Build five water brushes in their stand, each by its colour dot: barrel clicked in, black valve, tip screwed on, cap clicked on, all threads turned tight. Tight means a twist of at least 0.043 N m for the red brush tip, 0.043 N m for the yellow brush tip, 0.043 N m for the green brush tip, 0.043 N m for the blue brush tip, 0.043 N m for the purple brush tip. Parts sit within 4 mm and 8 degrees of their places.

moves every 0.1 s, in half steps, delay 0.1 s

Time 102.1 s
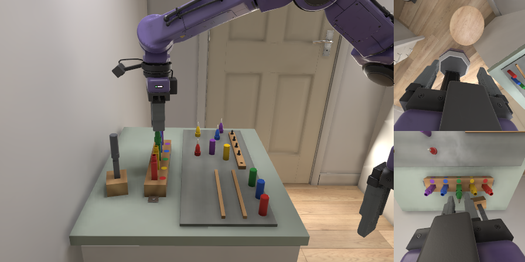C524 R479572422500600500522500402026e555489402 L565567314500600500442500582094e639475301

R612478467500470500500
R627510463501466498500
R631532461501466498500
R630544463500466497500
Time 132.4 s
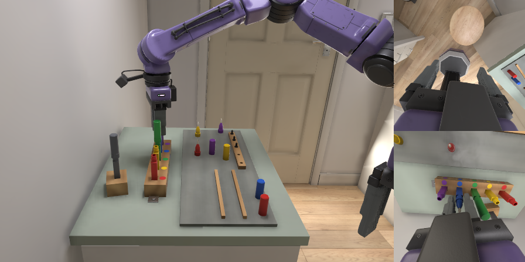C524 R478583434501600500537500407025e554499452 L565567314500600500442500582094e639475301

hold
R501498498500500500497
hold
R500500500500500500497
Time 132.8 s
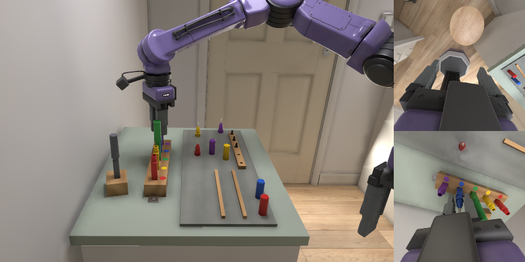C524 R477583434500600501551500414024e554501454 L565567314500600500442500582094e639475301

R502500501500500500497
R500500500500500500497
R500500500500500500497
hold
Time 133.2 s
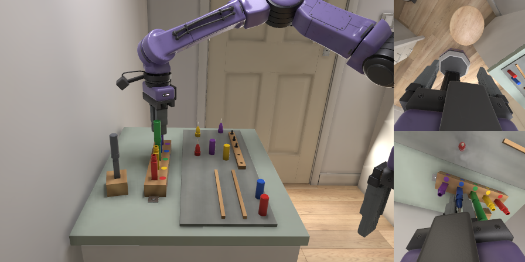C524 R478583434500600501551500414018e554501454 L565567314500600500442500582094e639475301

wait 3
R501500498500546500500
R501500498500590500500
R501500498500630500500
R500500500500642500500
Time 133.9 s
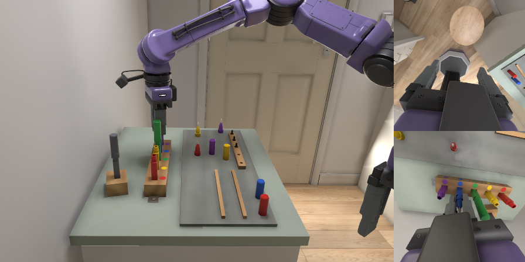C524 R478583434500600500526500403018e554500453 L565567314500600500442500582094e639475301

R500500500500644500500
R500500500500646500500
R500500500500646500500
R500500500502646501500
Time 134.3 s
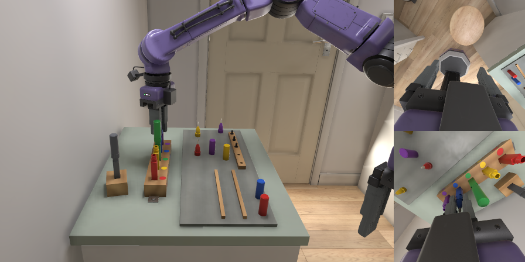C524 R478583434500600500448500415018e554495446 L565567314500600500442500582094e639475301

R500500500502644501500
R500500500502644501500
R500500500500644500500
R500500500500646500500
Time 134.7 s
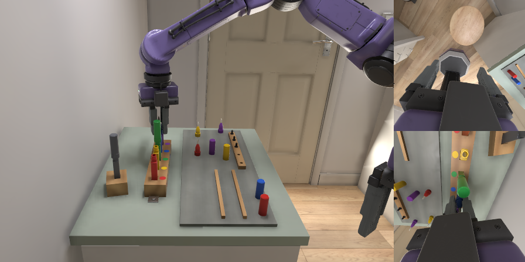C524 R478583434500600500405500469018e553491438 L565567314500600500442500582094e639475301

R500500500500646500500
R500500500500646500500
R500500500500644500500
R500500500500644500500
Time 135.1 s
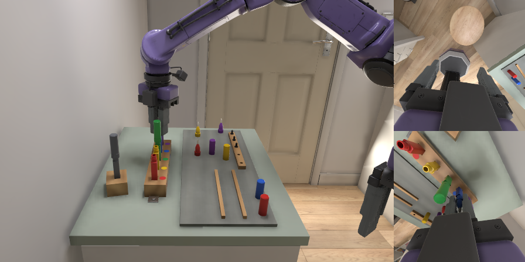C524 R478583434500600500418500557018e552490431 L565567314500600500442500582094e639475301

R500500500501644498500
R500500500501644498500
R500500500500644500500
R500500500500646500500
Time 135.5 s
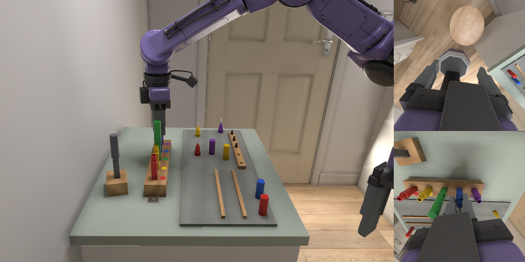C524 R478583434500600500485500599018e551490423 L565567314500600500442500582094e639475301

R500500500500646500500
R500500500500646500500
R500500500500644500500
R500500500502644501500
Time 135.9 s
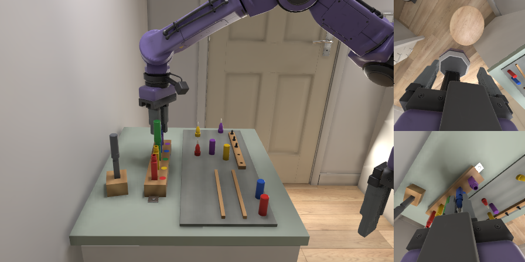C524 R478583434500600500561500579018e551491417 L565567314500600500442500582094e639475301

R500500500500644500500
R500500500502646501500
R500500500500646500500e497516466
R500500500500646500500
